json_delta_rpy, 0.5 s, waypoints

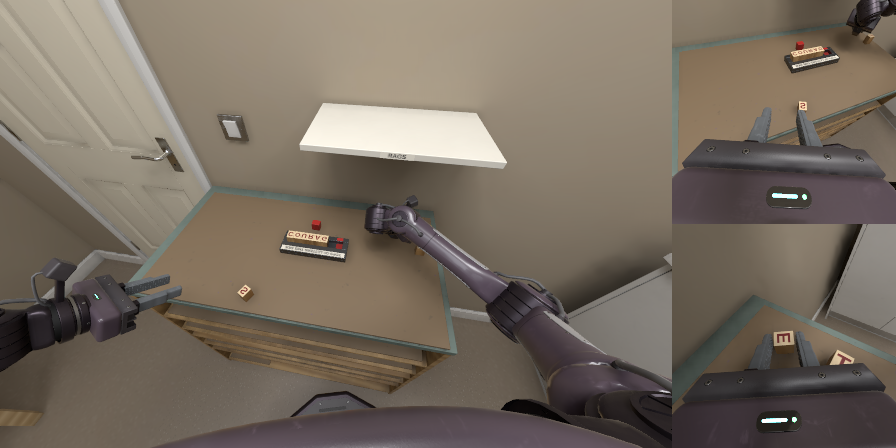R 600 -318 921, 28 -77 -57, -94 -34 0, 33. L 385 320 1049, 62 -53 -58, -65 -76 0, 36. Base. Camera 133 -6 1479, 67 -6 -74, -9 -100 0

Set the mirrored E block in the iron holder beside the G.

{"right": {"position": {"x": 0.2, "y": 0.5, "z": 23.5}, "rotation": {"roll": 0.5, "pitch": 0.0, "yaw": 0.0}, "grip": 0.20}, "left": {"position": {"x": 0.0, "y": 0.2, "z": 0.0}}, "base": {"forward": 0.0, "left": 0.1, "turn_left": 0.0}}
